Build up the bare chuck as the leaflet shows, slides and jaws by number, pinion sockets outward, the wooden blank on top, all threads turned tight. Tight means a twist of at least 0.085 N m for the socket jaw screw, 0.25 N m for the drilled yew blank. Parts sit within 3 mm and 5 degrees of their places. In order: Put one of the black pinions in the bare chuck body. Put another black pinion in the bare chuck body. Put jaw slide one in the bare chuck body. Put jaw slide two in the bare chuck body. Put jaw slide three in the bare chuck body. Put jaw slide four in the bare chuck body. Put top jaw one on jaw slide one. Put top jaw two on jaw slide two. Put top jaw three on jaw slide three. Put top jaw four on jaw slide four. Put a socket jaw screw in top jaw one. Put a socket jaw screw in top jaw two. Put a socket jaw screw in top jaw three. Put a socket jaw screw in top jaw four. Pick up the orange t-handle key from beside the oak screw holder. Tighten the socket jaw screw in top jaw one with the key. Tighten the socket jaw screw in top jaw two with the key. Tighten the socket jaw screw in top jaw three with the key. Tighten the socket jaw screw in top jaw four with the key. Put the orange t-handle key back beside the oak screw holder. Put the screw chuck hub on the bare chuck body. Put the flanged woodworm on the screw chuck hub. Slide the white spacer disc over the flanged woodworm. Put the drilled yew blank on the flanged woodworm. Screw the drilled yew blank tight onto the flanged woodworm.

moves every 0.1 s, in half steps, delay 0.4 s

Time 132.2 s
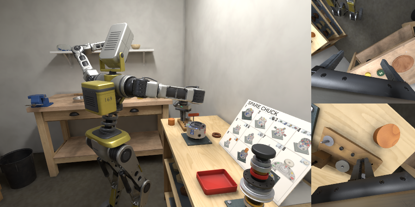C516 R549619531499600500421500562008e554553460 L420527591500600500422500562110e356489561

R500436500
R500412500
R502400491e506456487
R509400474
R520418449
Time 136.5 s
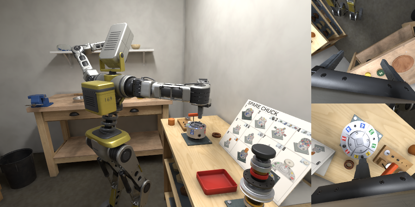C516 R567595484497600496419499559000e547541418 L420527591500600500422500562110e356489561

R450510595503408500500e521506584
R453524589503412500500
R463544574503422503500
R473566553502432501500
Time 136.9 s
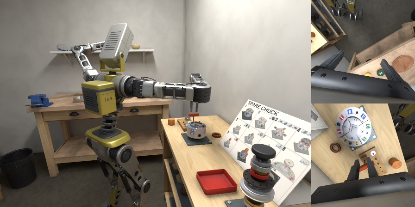C516 R560589500500600497400500507022e552542430 L420527591500600500422500562110e356489561

R485578529503448500500
R493580515503464500500
R499570504502476501500
R499554502502484501500
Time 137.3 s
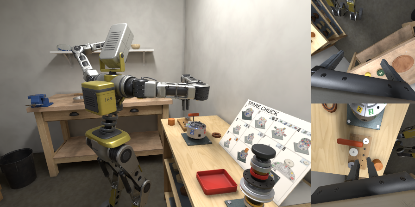C516 R550594518500600499416500446022e556545447 L420527591500600500422500562110e356489561

R500528500
hold
hold
hold
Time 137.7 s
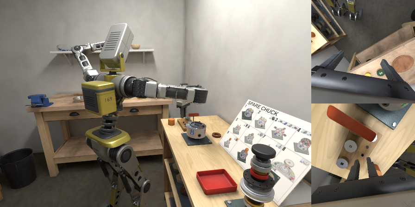C516 R548610523500600500436500424022e555551451 L420526591500600500422500562110e356489561

R500510500498500499500
R501520498
R501526498
R501522498
R500514500
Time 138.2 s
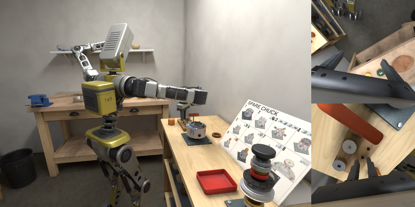C516 R548614523500600500438500422022e555552451 L420527591500600500422500562110e356489561

hold
hold
hold
R500498500500500500478
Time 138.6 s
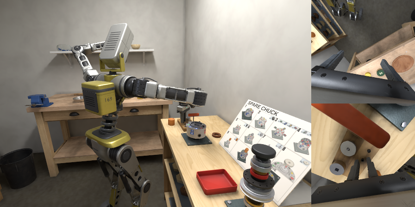C516 R548619522500600500438500422022e554554451 L420527591500600500422500562110e356489561

hold
hold
R500500500
R500488500
R500464500e503482500
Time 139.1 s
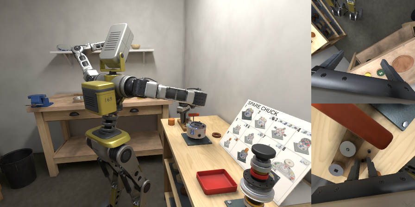C516 R548619523500600500438500422013e554554452 L420527591500600500422500562110e356489561

R500434500e504472498
R500410500e505464497
R500398487
R500398466
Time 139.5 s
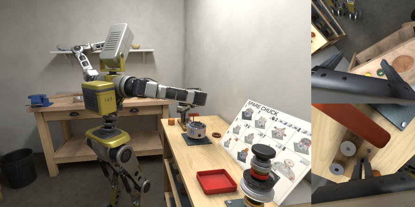C516 R548617523500600500438500422008e554554452 L420527591500600500422500562110e356489561

R504420437
R504450409
R504476390
R504494382
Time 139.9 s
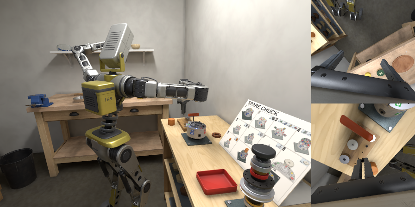C516 R548598521501600500438500422008e555547450 L420527591500600500422500562110e356489561

R504506385
R505514393
R502526420
R501540459
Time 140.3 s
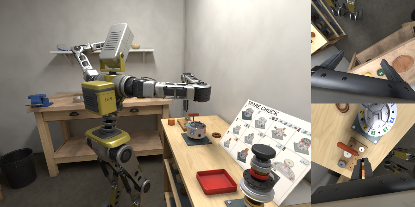C516 R549588501501600500438501422008e553542433 L420527591500600500422500562110e356489561

R500538487
R501520498
hold
hold
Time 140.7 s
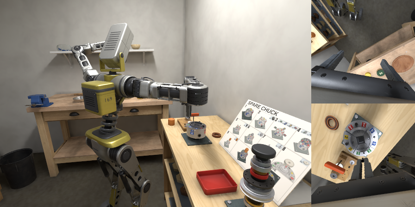C516 R550592481500600500438500422008e543539411 L420526591500600500422500562110e356489561

hold
R502512501498500499500
R500522503496498499500
R500522503
R502514501498500499500
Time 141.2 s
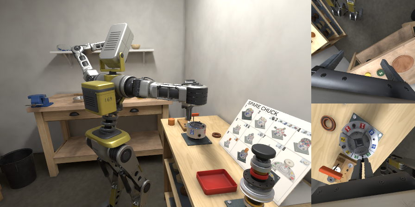C516 R550596481500600500438500421008e542539409 L420527591500600500422500562110e356489561

R500512500
R498514499
hold
hold
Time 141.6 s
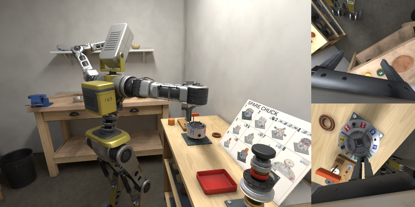C516 R550600481501600498439499421008e543540411 L420527591500600500422500562110e356489561

hold
R500500500500500500510
R500500500500500500507
hold
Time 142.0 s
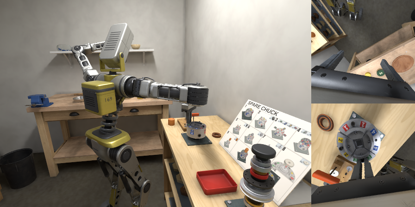C516 R550602481502600497438499421008e543540411 L420527591500600500422500562110e356489561

hold
R500488500
R502464501
R500444516500506500500
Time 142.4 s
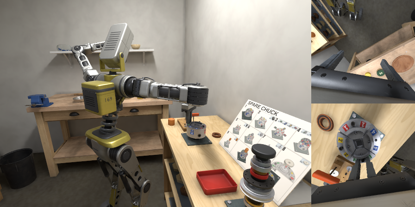C516 R550602481502600497438499421015e543540411 L420527591500600500422500562110e356489561

R499436541502518501500
R498448572502532501506
R499474599502544501500e548508597
R499498612503550500500e544504609
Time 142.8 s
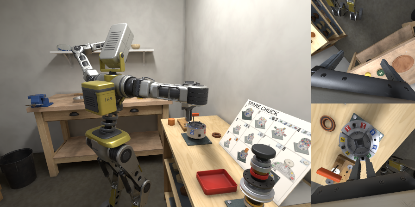C516 R550597481502600497438499421015e543540411 L420527591500600500422500562110e356489561

R500514611503550500500e532510607
R498534588503540500500e519518585
R499560557503526500500
R501578527503514500500
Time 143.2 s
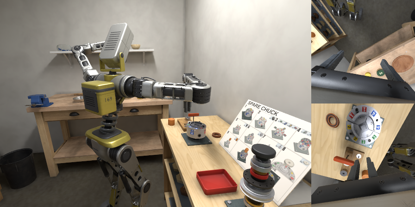C516 R550588498500600498420499440021e550541424 L420526591500600500422500562110e356489561

R501586508
R499578502
R500564500
R501542498
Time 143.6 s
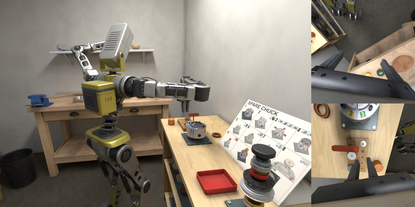C516 R549597514500600500408500462021e555544442 L420527591500600500422500562110e356489561

R501520498
hold
hold
hold
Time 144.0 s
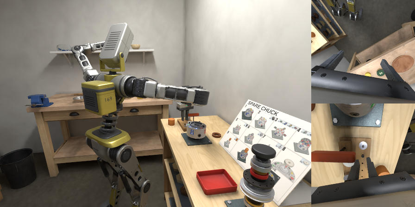C516 R549613515500600500407500463021e554551443 L420527591500600500422500562110e356489561

R498512499
R497522500498502499500
R499526502
R502522501
R500514500
hold
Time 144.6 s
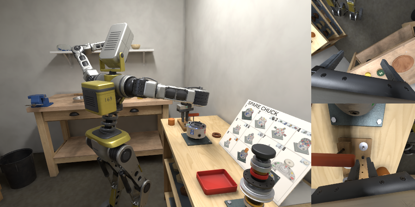C516 R549616515500600500407500463021e554552443 L420527591500600500422500562110e356489561

hold
R500500500500500500478
hold
hold
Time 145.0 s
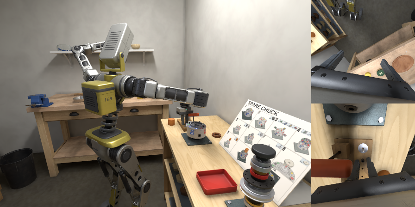C516 R549619515500600500407500464021e554553444 L420527591500600500422500562110e356489561

hold
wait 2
R500496500
R500476500
R500452500
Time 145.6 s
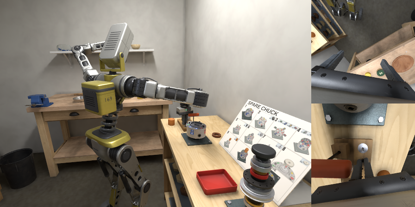C516 R549619515500600500407500464008e554553444 L420527591500600500422500562110e356489561

R500424500e504470495
R500406500e504462501
R501396498499498502500
R501398493499490502500
R502414467500462500500
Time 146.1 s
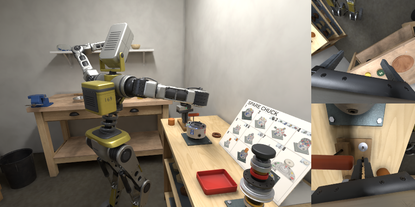C516 R549614515501600500407500464008e554551443 L420527591500600500422500562110e356489561

R502436439500430500500
R504466419500410500500
R505490415499400502500
R503500413499396502500
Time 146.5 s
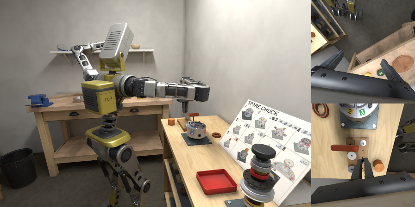C516 R549593514500600500408500461008e555544443 L420527591500600500422500562110e356488561

R503500413499396502500
R505500412500396500500
R505502412500396500500
R503502413500396500500e444488421
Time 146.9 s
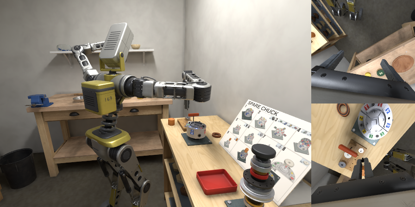C516 R550585497500600500455500411008e550540423 L420527591500600500422500562110e356488561

R504506416499398502500e441494428
R503524426499410502500
R504544440500428500500
R503552466500458500500
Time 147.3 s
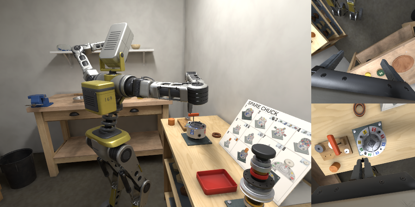C516 R551585478500600500528500404008e539537405 L420527591500600500422500562110e356488561

R500548487498484499500
R500530500
hold
hold
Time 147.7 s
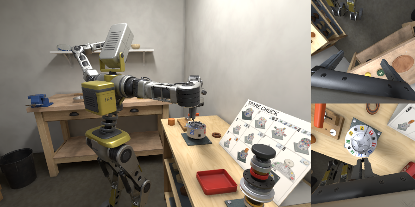C516 R552591464500600500576500436008e529536395 L420526591500600500422500562110e356489561

hold
R502510501503500497500
R500520503504500495500
R499520502
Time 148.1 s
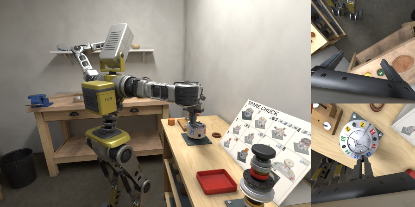C516 R552596463500600499578500438008e529535395 L420527591500600500422500562110e356489561

R500514500
R501512498
R500512500
R500508500
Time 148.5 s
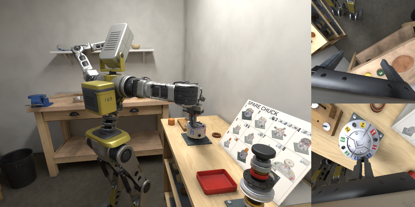C516 R552599464502600501579499438008e529535395 L420527591500600500422500562110e356489561

hold
hold
hold
R500500500500502500510
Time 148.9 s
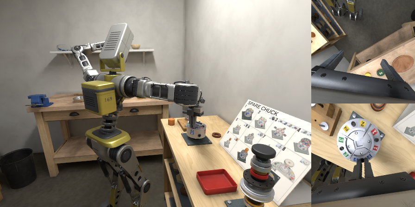C516 R552602463502600501578499438008e529535395 L420527591500600500422500562110e356489561

R500500500500502500507
R500500500500500500500
hold
R500488500
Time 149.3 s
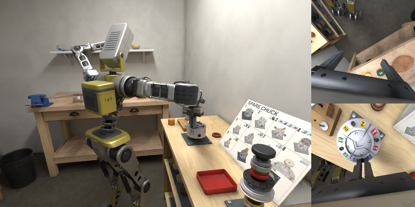C516 R552602463502600501578499438011e529535395 L420527591500600500422500562110e356489561

R500466500500502500500
R503450515500514500500
R512444542500528500500
R519454569499540502500
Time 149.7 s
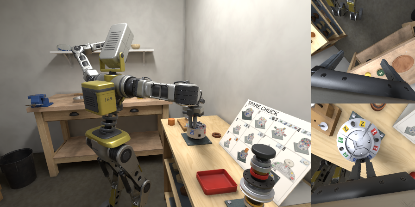C516 R552601463502600501578499438015e529535395 L420527591500600500422500562110e356489561

R524474592499546502500
R526492604500550503519
R527500607502550501500
R526502604500550500500e556512601
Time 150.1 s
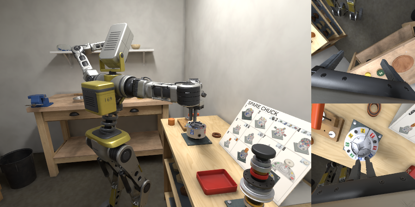C516 R553591469502600501569499427015e532536397 L420526591500600500422500562110e356489561

R526504599500548500500e543506597
R521508584500540500500
R516516558502530501500
R510516532502518501500
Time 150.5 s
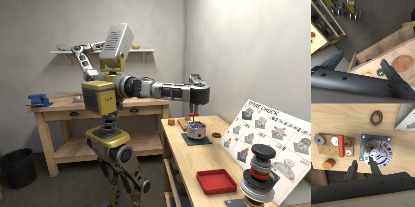C516 R559589491501600500539500408034e547540417 L420527591500600500422500562110e356489561

R502510513501508498500
R500502503
hold
hold
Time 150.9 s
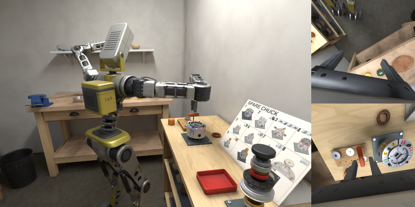C516 R563592506499600500513500401034e554542434 L420527591500600500422500562110e356488561

hold
R502510501500498500500
R503520503499496502500
R503534503500496503500
R502544501
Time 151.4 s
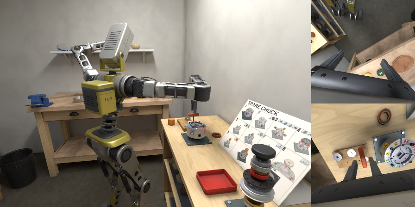C516 R563592507500600500511500401034e554543436 L420527591500600500422500562110e356488561

R500550497
R500552497
R500550500
R499546502
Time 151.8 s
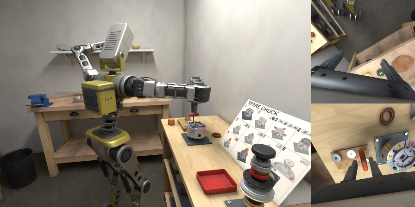C516 R564599508499600500513500401034e554544436 L420527591500600500422500562110e356488561

R500530500
hold
hold
hold
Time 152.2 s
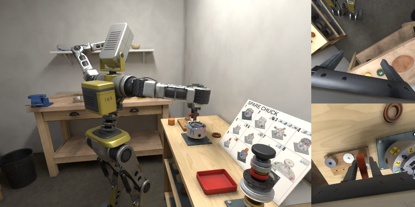C516 R563608508499600500513500401034e554547436 L420527591500600500422500562110e356488561

hold
R500498500500500500465
hold
R500500500
hold
R500498500
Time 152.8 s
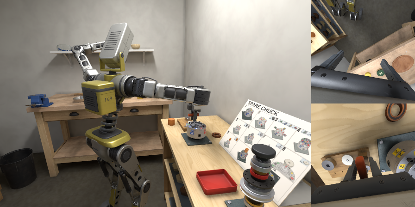C516 R563611507499600500513500401034e554548436 L420527591500600500422500562110e356488561

R500490500
R500478500
R500460500
R500442500
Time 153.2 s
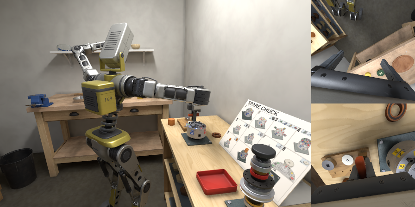C516 R563610507499600500513500401015e554548436 L420527591500600500422500562110e356488561

R500426500
R500424500
R500450500
R500482500
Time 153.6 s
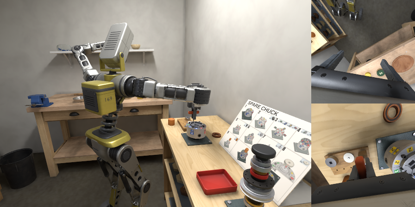C516 R564602507499600500513500401015e554546436 L420527591500600500422500562110e356488561

hold
hold
R500478500500496500500e502486501
R501454493498488499500
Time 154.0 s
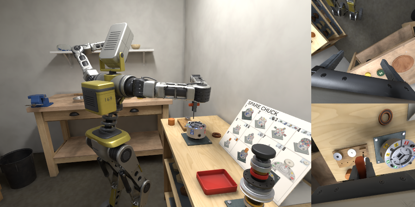C516 R563592507499600500513500401015e554543436 L420527591500600500422500562110e356488561

R503436471498476499500
R506434447500466500500
R511448423500456500500
R513470405500452500500
R513488395500450500500
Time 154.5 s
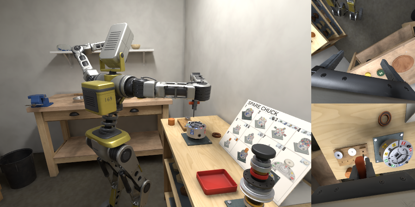C516 R564587507500600500517500401015e554541436 L420527591500600500422500562110e356489561

R513498395500450500500
R512502400498452499500
R512506410498458499500
R509516437500468500500
